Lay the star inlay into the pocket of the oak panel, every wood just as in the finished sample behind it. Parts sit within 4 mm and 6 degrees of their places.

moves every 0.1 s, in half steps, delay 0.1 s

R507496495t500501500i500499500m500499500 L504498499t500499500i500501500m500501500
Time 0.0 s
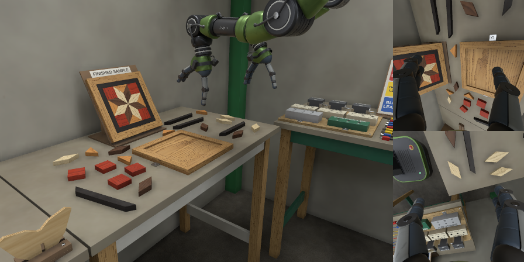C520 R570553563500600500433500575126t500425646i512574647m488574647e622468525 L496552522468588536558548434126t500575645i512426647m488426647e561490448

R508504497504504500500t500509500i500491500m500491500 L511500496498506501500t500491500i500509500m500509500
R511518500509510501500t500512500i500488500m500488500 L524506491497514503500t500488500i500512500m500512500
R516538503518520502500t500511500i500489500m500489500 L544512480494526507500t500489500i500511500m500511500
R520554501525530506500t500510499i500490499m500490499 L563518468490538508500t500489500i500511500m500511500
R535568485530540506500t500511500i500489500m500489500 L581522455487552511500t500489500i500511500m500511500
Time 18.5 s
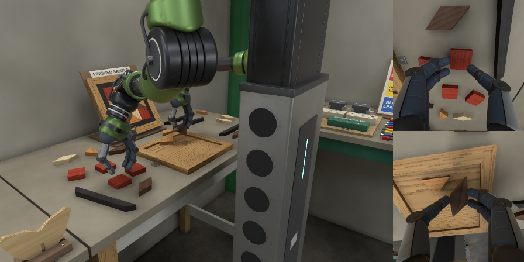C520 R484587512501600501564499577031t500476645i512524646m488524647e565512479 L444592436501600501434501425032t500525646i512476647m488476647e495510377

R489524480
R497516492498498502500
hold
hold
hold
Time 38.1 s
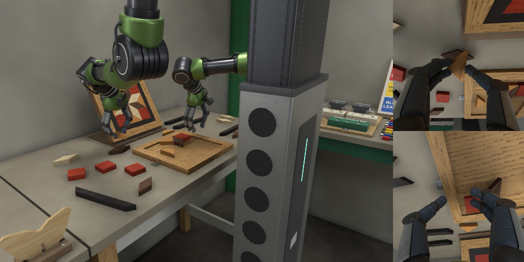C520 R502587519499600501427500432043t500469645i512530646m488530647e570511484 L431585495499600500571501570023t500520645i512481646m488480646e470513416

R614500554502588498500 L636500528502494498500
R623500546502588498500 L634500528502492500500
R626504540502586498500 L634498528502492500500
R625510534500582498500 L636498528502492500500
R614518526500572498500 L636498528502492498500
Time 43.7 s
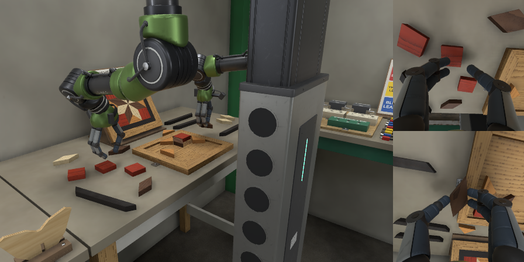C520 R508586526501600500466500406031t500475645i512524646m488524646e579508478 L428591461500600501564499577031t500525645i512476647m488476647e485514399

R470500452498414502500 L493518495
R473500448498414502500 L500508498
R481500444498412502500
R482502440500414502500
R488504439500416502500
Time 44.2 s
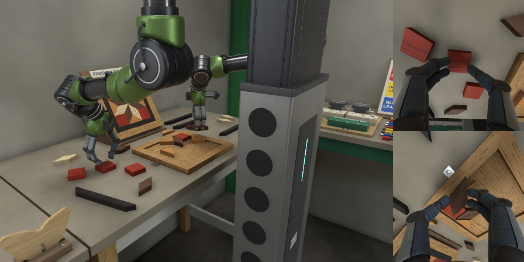C520 R500586516500600500528500404031t500475645i512524646m488524646e586506483 L425594459500600500564500577031t500525645i512476647m488476647e484514401

R492508440500422500500
R497514446498432500500
R498520454498446500500
R501524469498464502500
R501524484
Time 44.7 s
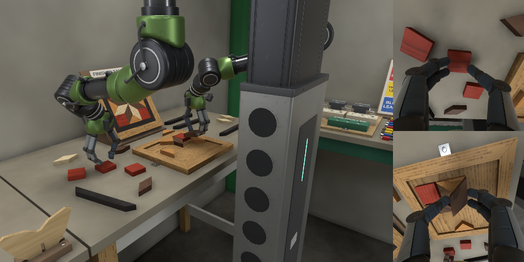C520 R498588504500600501573500432031t500475645i512524646m488524646e592503489 L425594459499600500564500577031t500525645i512476647m488476647e484514401

R501516494
R501508496
hold
hold
hold
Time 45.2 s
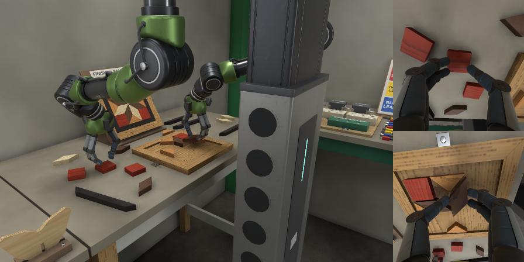C520 R498591502500600500579500438031t500475645i512524646m488524646e592503490 L425594459499600500564500577031t500525645i512476647m488476647e484514401

R500502500498500500500 L500502500t500505500i500496500m500496500
R500506500496502503500 L500506500t500513500i500487500m500487500
R500512500 L500508500t500514500i500486500m500486500
R502518500 L500510500
R502520500 L500514500502502498500
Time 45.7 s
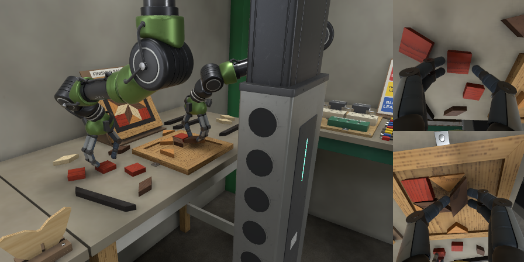C520 R498592502499600498578500437031t500475645i512524646m488524646e592503489 L425595459499600500564500577054t500536645i512465647m488465647e483514401

R502520500 L502520498
R500516500 L502520498
R500514500 L502518498500500500500
hold
hold
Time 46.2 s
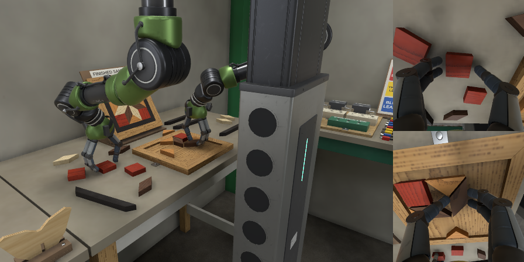C520 R499596502499600498578500437031t500475645i512524646m488524646e591504488 L425599459500600500565499576060t500539645i512462647m488462646e482514402

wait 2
Rt500502500i500499500m500498500 L502500500t500492500i500508500m500508500
R500502498t500501500i500499500m500499500 L502502500t500488500i500512500m500512500
Rt500499500i500502500m500502500 Lt500488500i500512500m500512500
R500498498t500497500i500503500m500503500 Lt500498500i500502500m500502500
R502484500t500497500i500503500m500503500 Lt500497499i500502499m500502499
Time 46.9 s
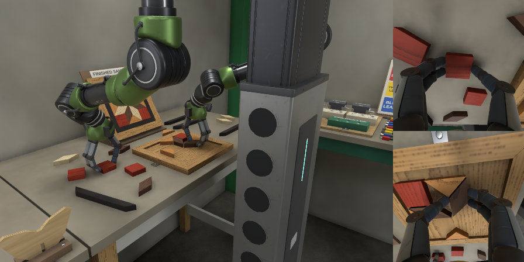C520 R498597502498600498578500437033t500475646i512524646m488525647e591504488 L425599459500600500565500576046t500532646i512469647m488469647e482514402

R503470506500504500500
R504458526500516500500t500498500 Lt500494499i500505499m500504499
R508456551500530500500i500501500m500501500 L500498498t500495499
R514462585500548498500 L500484498
R520474610500564498500 L504464499
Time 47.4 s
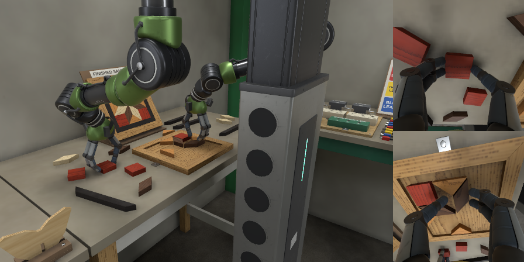C520 R499591506498600498573500432039t500471646i512527646m488527647e592503485 L425600460500600500565500576046t500532645i512469647m488469646e482514402

R525484626502574498500i500501500 L517444507
R530492631502580498500 L537432516
R536496632502582498500 L568436531
R542500633502584498500 L599450544500498500500
R550500630504584497500 L620470553
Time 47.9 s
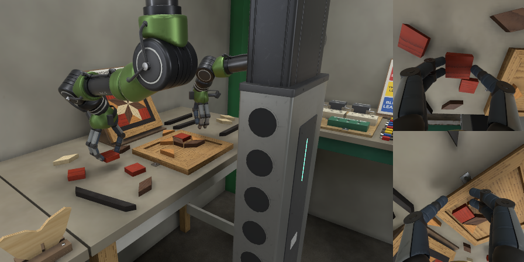C520 R504587530498600498531499405040t500471646i512528646m488528647e580506470 L430589462500600500565500576046t500532645i512469647m488469646e486514398

R553500627504586497500 L629486558
R557500622502586498500 L633494559500498498500
R560498618502586498500 L633498559502498498500
R566498615502584498500 L634500561
R569500610501584496500 L633500559502498500500
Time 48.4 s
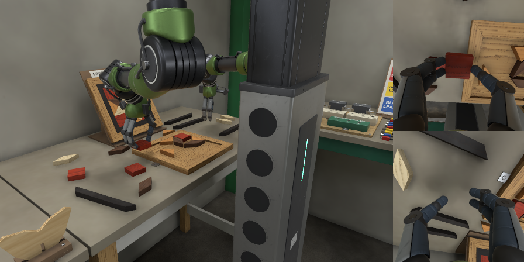C520 R514588556498600499471498404040t500471646i512528646m488528647e561512473 L456585474500600499564501577046t500532645i512469647m488469646e489513389

R572504604501582496500 L636500561
R570510594499578496500 L636500561502498500500
R561520575500564498500 L636500561502498498500
R550530557500548498500 L633500559502496498500
R532532533502530498500 L629502558
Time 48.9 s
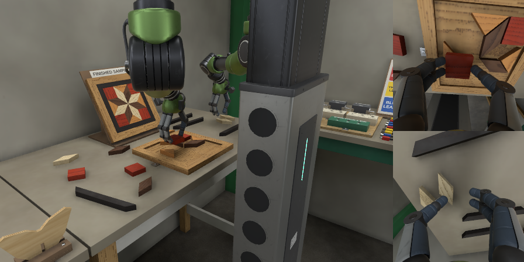C520 R528589577499600499424499435040t500471646i512528646m488528647e549514488 L483586486499600499563501578046t500532645i512469647m488469646e482513389

R515526516 L622506553
R505516503 L605514544
L581522533
L550526522
L526524510
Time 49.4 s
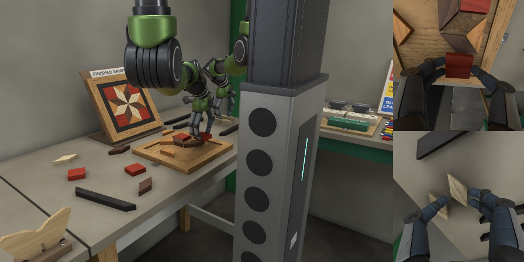C520 R532594581500600500416500445040t500471646i512528646m488528647e546514494 L507588497499600499562501579046t500532645i512469647m488469646e480514400

L511516502
hold
hold
hold
hold
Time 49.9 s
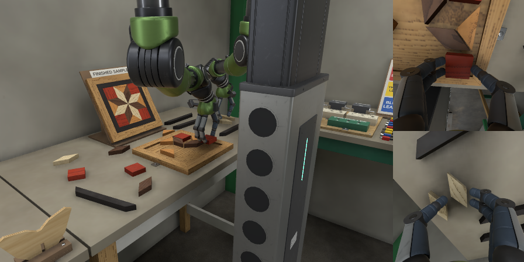C520 R532595581500600500417500445040t500471646i512528646m488528647e546514494 L510591498500600500562500579046t500532645i512469647m488469646e481514403

hold
hold
hold
R499496496
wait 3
R502506498t500497500i500503500m500503500 L500502498
R502512498 L497506496
R502520498t500498500i500502500 L497512496
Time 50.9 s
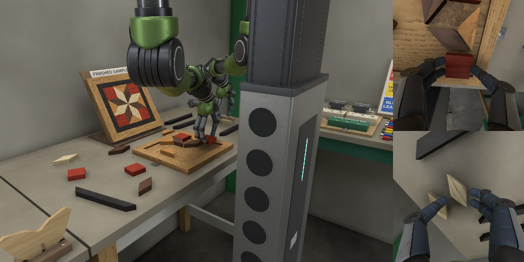C520 R532594581500600500417500445041t500470646i512529646m488528647e546514494 L510591498500600500562500579046t500532645i512469647m488469646e481514403

R502522498 L499518496
R502520498 L500520498
R502514498 L502520498
R502508498 L500516498
L502512498
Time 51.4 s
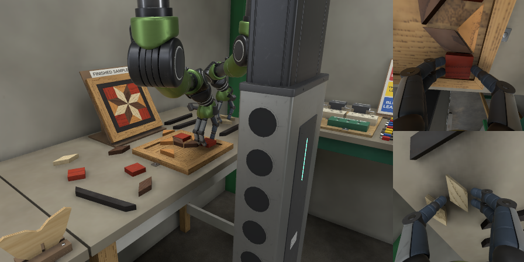C520 R532599581500600500417500445045t500468646i512531646m488531647e546514495 L510595498500600500562500579046t500532645i512469647m488469646e481514404

R500500498
hold
L500500498
L500500498
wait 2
Rt500509500i500492500m500491500 Lt500498500i500502500m500502500
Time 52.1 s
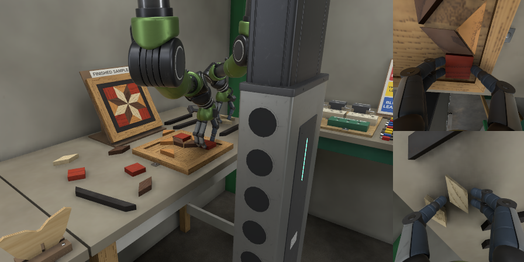C520 R532599581500600500417500445045t500468646i512531646m488531647e546514495 L510596498500600500562500579046t500532645i512469647m488469646e481514404

R502500498t500512500i500488500m500488500 L502500498t500499500i500501500m500501500
Rt500511500i500488500m500488500 Lt500502500i500498500m500498500
Rt500503499i500498500m500498499 L502498498t500503500i500497500m500497500
Rt500503498i500499499m500498498 L499484496t500503500i500497500m500496500
Rt500504498 L493468497500502500500m500498500
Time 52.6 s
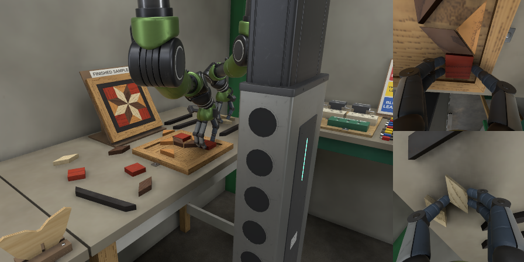C520 R532600581500600500417500445032t500475646i512524647m488524647e546514495 L510596498500600500562500579050t500534645i512467647m488467647e481514404

Rt500506498i500496499m500495499 L471456495500512500500t500502500i500498500
R500496498t500506499i500495499 L442454493500524500500m500499500
R499482496 L407464491500542500500
R497466494500498500500 L381476491500554500500
R493444483500490500500 L367488490500562500500
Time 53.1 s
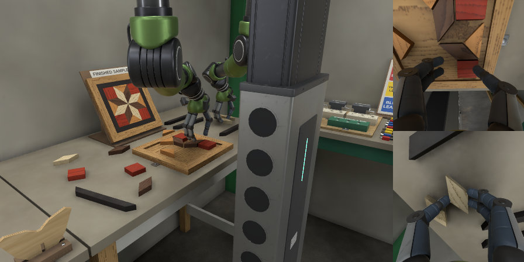C520 R532599581500600500416500445031t500476646i512524647m488524647e546514495 L499589497500600500573500568054t500536645i512465647m488465647e480514401

R485432468500478500500 L360492489500566500500
R469436438500458498500 L358496489500566500500
R453448412500438500500 L356498487500566500500
R441466390498424500500 L356498489500566502500
R436482383498416502500 L356500487500566502500
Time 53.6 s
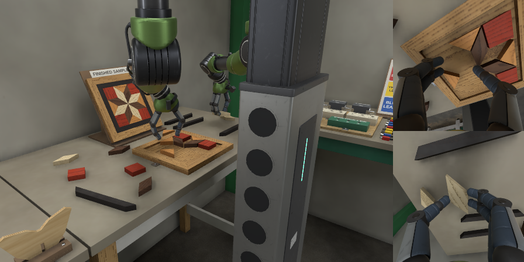C520 R527587571500600500433500426031t500476646i512524647m488524647e551514484 L470588496501600501596499528054t500536645i512465647m488465647e479514408

R436492381494414503500 L356500487498566502500
R436498383492414503500 L356500489498566502500
R436500383494414503500 L361504491498564502500
R436500383500414502500 L371510491498560502500
R435500379505414503500 L393520491496548503500
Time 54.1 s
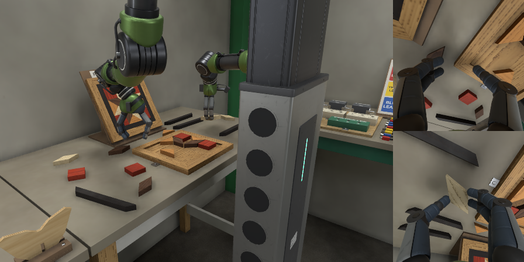C520 R513585547501600497488497401031t500476646i512524647m488524647e565510470 L441588494501600502598500482054t500536645i512465647m488465647e468511423

R435500379505414503500 L419528491496536503500
R435500379503414504500 L452530494498522502500
R435502379500414502500 L477526496498512502500
R438504383498416502500
R441510390498422502500 L500508498
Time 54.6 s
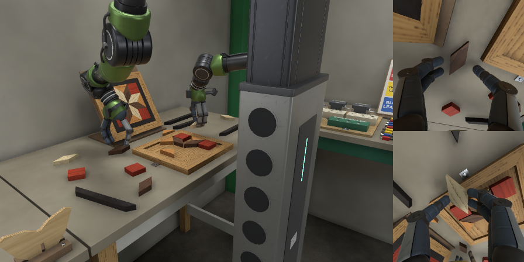C520 R499585523501600501547500412031t500476646i512524647m488524647e583506474 L427594493501600500592500462054t500536645i512465647m488465647e458506434

R450518407498434502500
R461526425498448502500
R476528451498466500500 L500500498500500500500
R488526474
R494516489
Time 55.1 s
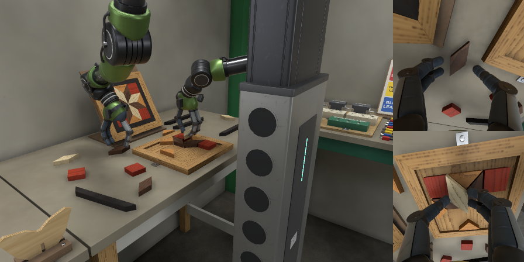C520 R491589507501600501578500437031t500476646i512524647m488524647e586506486 L427594493500600500592500462054t500536645i512465647m488465647e458506434

hold
R500502498498500502500
R502500498
hold
hold
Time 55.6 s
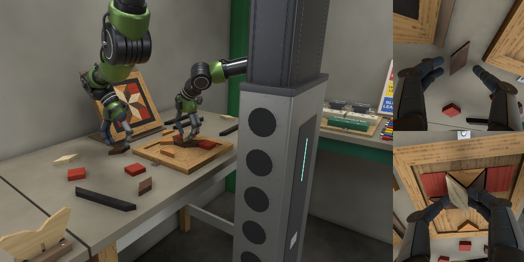C520 R490591507500600500579500438031t500476646i512524647m488524647e585506486 L427594493500600500592500462054t500536645i512465647m488465647e458506435

R500502500500498500500 L502502500t500499500i500501500m500501500
R500506502 L502504500t500496500i500504500m500503500
R500508502 L502506500500502500500t500497500
R500510502 L500508500i500502500m500502500
R502508500 L500514500t500495499i500504499m500504499
R502506498 L502520500t500499500i500502500m500501500
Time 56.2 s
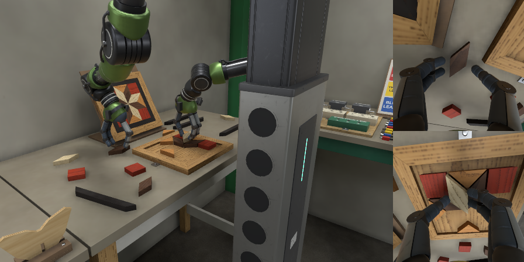C520 R490592507500600500579500439031t500476646i512524647m488524647e584507486 L427595493500600500592500461049t500533645i512468647m488467647e457505435

R502502498 L502520500t500496499i500504499m500503499
L502516498t500501500i500500501m500501500
Li500499500
Lt500502501m500500501
Lt500501501
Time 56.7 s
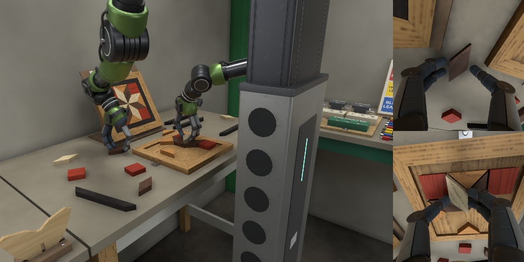C520 R490593507500600500579500439031t500476646i512524647m488524647e584507486 L427599493500600500592500461044t500531645i512470647m488469646e456504437

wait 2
R500500498t500503499i500497499m500497499 L502502500t500492500i500508500m500508500
R500502498t500501500i500499500m500499500 Lt500488500i500512500m500512500
Rt500498500i500502500m500502500 L502502500t500488500i500512500m500512500
R502498498t500497500i500503500m500503500 Lt500497499i500502499m500503499
R502484500500502500500t500496500i500504500m500504500 Lt500496498i500502499m500503498
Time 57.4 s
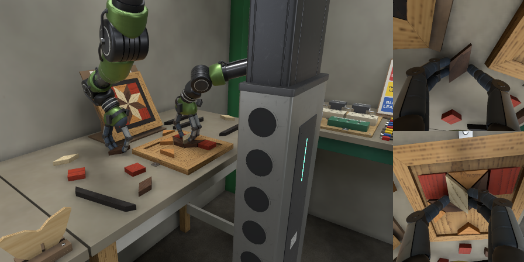C520 R490593507500600500579500439034t500474646i512525647m488525647e584507486 L427599493500600500592500461031t500525646i512477647m488477648e456504438

R500472502500508500500t500496500
R495468507500524500500 Lt500494498i500504499m500505499
R490474514500542498500t500499500
R483482521500562498500 L500500498
R480488526498574498500
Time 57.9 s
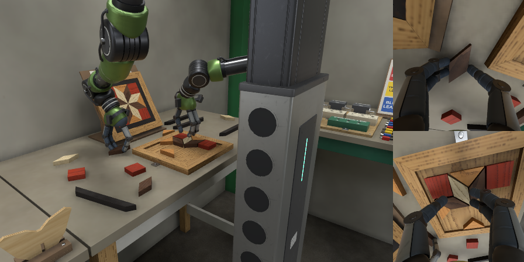C520 R489589509500600500569499428041t500470646i512528647m488528647e584507486 L427600493500600500592500461031t500524645i512476647m488476647e456504438

R478492528498584498500
R479496530498586498500
R481498530500588498500
R481498530500586498500
R481498530498586498500
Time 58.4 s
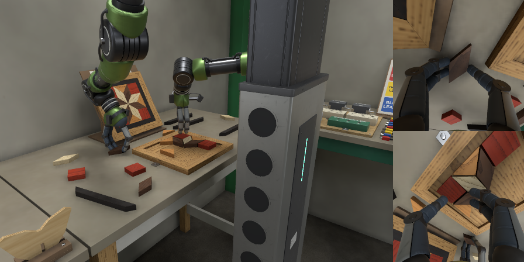C520 R485588515500600497517497401041t500471646i512529647m488528647e572511487 L427600493500600500592500461031t500524645i512476646m488476647e455504438

R479498530498586498500
R479498530498586500500
R479498530498586500500
R481498530498586500500
R481498530496586501500
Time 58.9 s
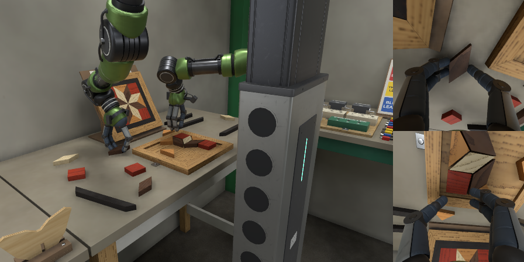C520 R480588521497600496456495410041t500471646i512529647m488528647e558514488 L427600493500600500592500461031t500524645i512476646m488476647e456504438

R481498530496586503500
R481498530495586505500
R483500529491586510500
R483500529490584516500
R483498529493584517500
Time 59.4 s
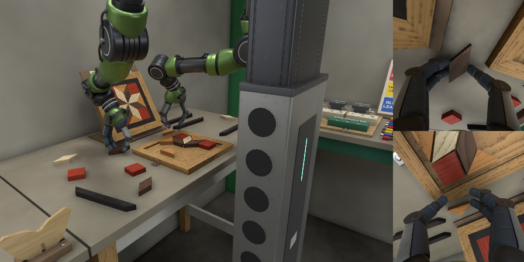C520 R476588527491599495412489453041t500471646i512529647m488528647e546514491 L427600493500600500592500461031t500524645i512476646m488476647e456504438

R482498527495584517500
R482498527498586514500
R480500528500586510500 L502496498
R480500528501586508500 L502482498
R480504528501586504500 L504466497502502502500
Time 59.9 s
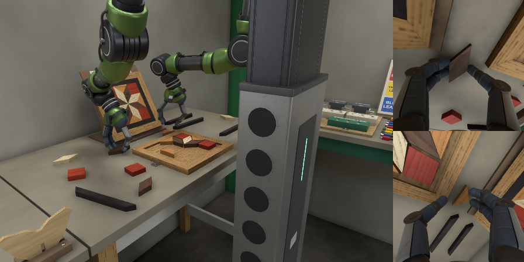C520 R471588534479598503403478512041t500471646i512529647m488528647e542514493 L427600493500600500592500461031t500524645i512476646m488476647e456504438

R482508527500582500500 L516448497504502510500
R482512525497578496500 L536436494507506515500
R485520521494564491500 L567438491507510517500
R488524516490548487500 L597446488509514517500
R492526511488530486500 L620466488506518511500
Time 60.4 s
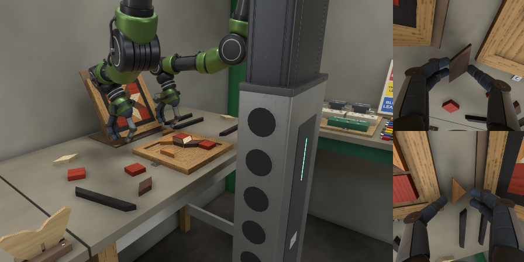C520 R468591539485598512424481561041t500471646i512529647m488528647e535513498 L433589493493600503590508458031t500524645i512476646m488476647e464509428

R497522505490516487500 L630482487503518506500
R498514500493506493500 L632494488500520500500
L630498487500520498500
L626504487499520494500
R502500500 L617508487497518492500
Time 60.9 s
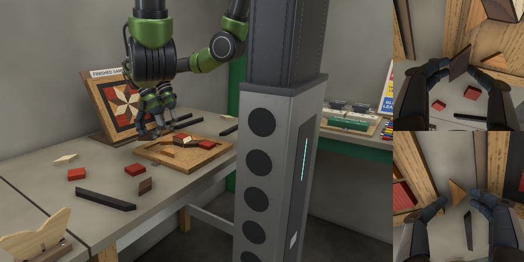C520 R467594540492599507429489570041t500471646i512529647m488528647e528511503 L460586490489599506583512446031t500524645i512476646m488476647e476513416

L598518490494514489500
L572526492492510489500
L542526497492506487500
L520520499492502487500
L506512499
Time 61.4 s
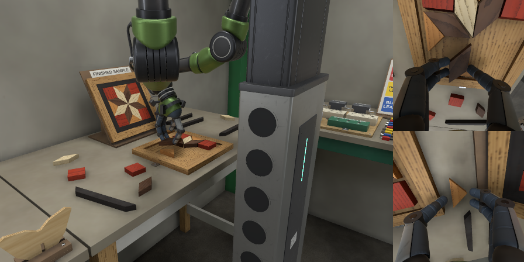C520 R467594541492599507429489570041t500471646i512529647m488528647e528511504 L476590489497600502579504439031t500524645i512476646m488476647e478513415

hold
hold
L502498498
hold
R502498498
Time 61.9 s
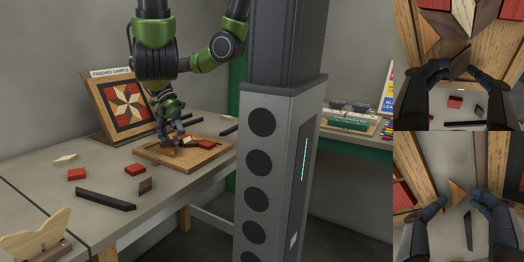C520 R467594541492599507429489570041t500471646i512529647m488528647e528511503 L477591489500600501579501439031t500524645i512476646m488476647e478513417

R500500498500500498500t500502500i500499500m500498500 L500500498500502500500
R500502498t500505499i500496499m500496499 L500504500
R498506500497500496500t500504500i500496500m500496500 L502510500
R500508500497502496500t500503499i500498499m500498499 L502514500500502500500t500496499i500505499
R498512502495502495500t500504499i500497499m500496499 L502518498
R498516500492502491500t500501500i500499500m500499500 L502520498
